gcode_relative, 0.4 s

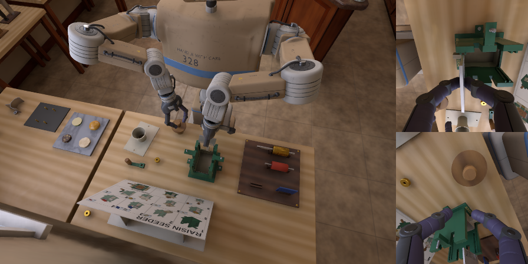R 287 -78 144, 15 21 -97, -82 58 0, 28, tips 0 -23 146, 0 22 146. L 347 65 170, -2 -11 -99, 100 1 -2, 0, tips 0 9 145, 0 -6 146. Base. Camera 706 153 913, -45 -16 -88, -26 97 -4

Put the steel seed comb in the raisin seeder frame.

T1 G91 G1 X0.0 Y0.0 Z0.0 A0.0 B0.0 C0.0 S28.4
T2 G91 G1 X1.1 Y0.8 Z-9.8 A-0.5 B2.0 C-0.2 S0.2
